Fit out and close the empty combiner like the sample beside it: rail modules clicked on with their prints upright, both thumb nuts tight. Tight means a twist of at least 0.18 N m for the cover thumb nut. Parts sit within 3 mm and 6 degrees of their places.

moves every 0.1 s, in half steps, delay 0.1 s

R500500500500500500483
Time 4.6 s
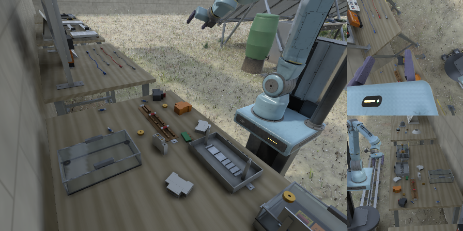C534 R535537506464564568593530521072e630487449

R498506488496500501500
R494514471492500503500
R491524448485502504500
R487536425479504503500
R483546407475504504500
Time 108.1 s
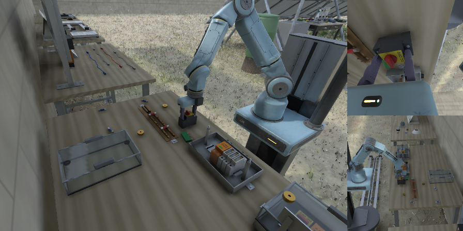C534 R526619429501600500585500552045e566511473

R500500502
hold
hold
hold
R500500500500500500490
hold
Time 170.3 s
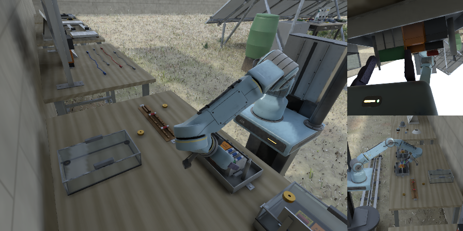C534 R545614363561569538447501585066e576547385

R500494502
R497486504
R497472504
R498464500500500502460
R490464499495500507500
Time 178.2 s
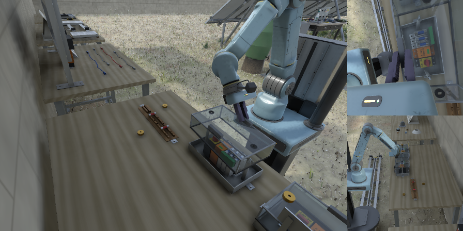C534 R563594378535574443415500447011e593497437

R504542503
R500522502
hold
hold
hold
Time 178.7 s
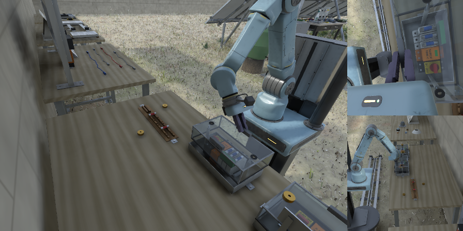C534 R564600378536574444415500447011e589499435

R500498500
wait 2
R498500500
R496504501498500500500
R493508503496498501500
R493508503
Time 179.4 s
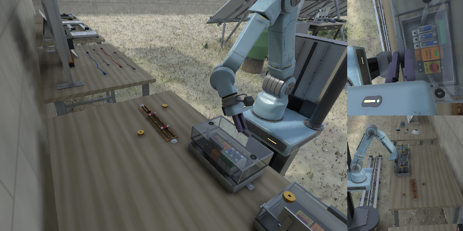C534 R563601378536574443416499446011e588500435

R495508503
R496510501
R498510500
R500510500498500500500
R500510500
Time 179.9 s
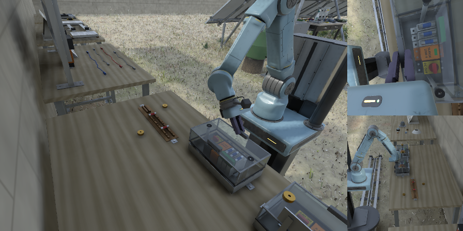C534 R562604378536573442416499446011e586501434

R500510502
R500510500
R500510500
R500510500
R500508500
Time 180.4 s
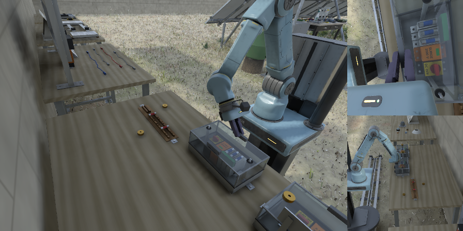C534 R562606378536573442416499446011e584502433

R500500500
hold
hold
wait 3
R500500500500500500510
R500500500500500500508
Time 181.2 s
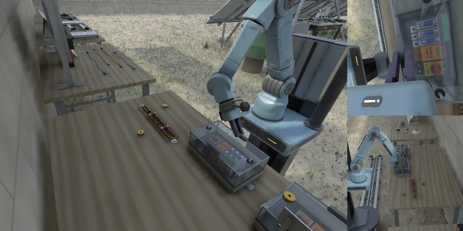C534 R562606378536573442416499446011e584502433

hold
hold
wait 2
R496494497
R494486497
R496478497
